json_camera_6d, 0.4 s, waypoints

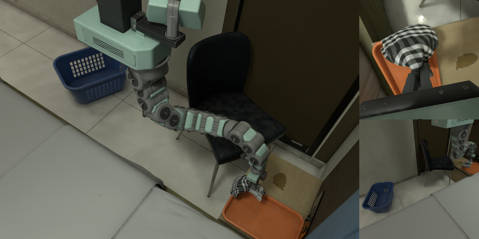R 365 328 1550, 9 70 71, 56 -63 54, 8. Base. Camera 1937, 5 -62 -78
{"arm": {"position": [0.365, 0.328, 1.550], "rotation": [-0.823, -0.354, 0.445, 0.562, -0.626, 0.541], "gripper": 0.008}, "base": [0.000, 0.000, 0.000]}

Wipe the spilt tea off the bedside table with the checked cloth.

{"arm": {"position": [0.366, 0.327, 1.550], "rotation": [-0.823, -0.354, 0.445, 0.562, -0.626, 0.541], "gripper": 0.004}, "base": [0.000, 0.112, 0.002]}
